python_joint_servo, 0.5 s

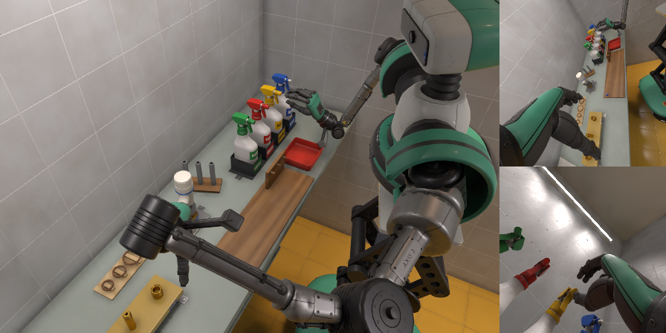R joints 23 77 -86 92 -93 -104 143, 383 -446 1046, 97 -24 7, 0 28 96, 25, tips 15 27 125, 24 67 125, 6 67 125, -10 41 64, -21 38 59. L joints 70 71 -38 77 110 -103 -57, 438 422 1259, 0 1 -100, -35 94 0, 96, tips 15 12 123, 21 -106 124, 4 -106 125, -13 -107 122, -28 -104 102. Torso joints 390. Base. Camera 220 784 1823, 19 -72 -67, -97 -24 -2
right.servo_j([0.398, 1.344, -1.507, 1.609, -1.624, -1.810, 2.497])
right.gripper.move(0.025)
right.move_thumb(0.015, 0.027, 0.125)
right.move_index(0.024, 0.067, 0.125)
right.move_middle(0.006, 0.067, 0.125)
right.move_ring(-0.010, 0.041, 0.064)
right.move_little(-0.021, 0.038, 0.059)
left.servo_j([1.229, 1.237, -0.660, 1.347, 1.918, -1.799, -0.999])
left.gripper.move(0.096)
left.move_thumb(0.015, 0.012, 0.123)
left.move_index(0.021, -0.106, 0.124)
left.move_middle(0.004, -0.106, 0.125)
left.move_ring(-0.013, -0.107, 0.122)
left.move_little(-0.028, -0.104, 0.102)
torso.move(0.390)
base.move(0.000, 0.000, 0.000)

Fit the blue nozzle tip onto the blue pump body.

right.servo_j([0.371, 1.153, -1.505, 1.709, -1.721, -1.805, 2.198])
right.move_index(0.024, 0.068, 0.125)
right.move_ring(-0.010, 0.040, 0.065)
right.move_little(-0.021, 0.040, 0.059)
left.servo_j([1.228, 1.238, -0.660, 1.349, 1.919, -1.798, -0.999])
